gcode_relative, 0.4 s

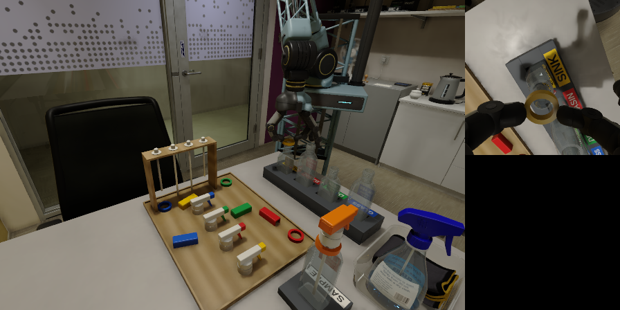R 539 -42 167, 2 3 -100, -40 92 2, 33, tips 0 -30 158, 30 95 176, 0 26 160, -30 95 176. Base. Camera 1329 19 508, -84 -29 -47, -33 94 2

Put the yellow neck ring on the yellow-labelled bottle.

G91 G1 X-0.8 Y0.0 Z-10.8 A0.0 B0.0 C0.0 S18.3
